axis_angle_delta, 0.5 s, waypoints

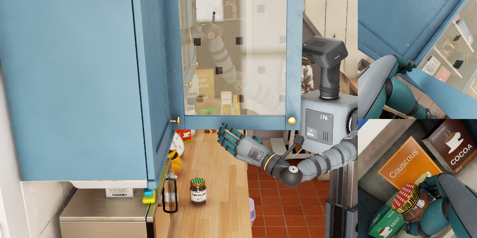R 623 -360 714, 99 1 -16, 2 -100 1, 61, tips 15 9 124, 21 84 125, 4 85 125, -13 88 121, -28 85 109. L 574 22 450, -43 -90 10, -81 34 -47, 96, tips 15 12 123, 21 -106 124, 4 -106 125, -13 -107 122, -28 -104 102. Camera 1573 996 955, -59 -75 -31, -77 63 -6

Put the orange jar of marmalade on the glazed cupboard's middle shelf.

right position: -0.1 0.1 0.0; rotation: -0.40 0.83 0.38 0.1; gripper: 4.7; thumb: 0.2 3.4 -0.6; index: 0.0 -1.8 -0.2; middle: 0.1 -1.1 -0.2; ring: 0.0 -0.5 0.0; little: 0.0 -0.2 0.0
left position: 0.0 0.0 0.0
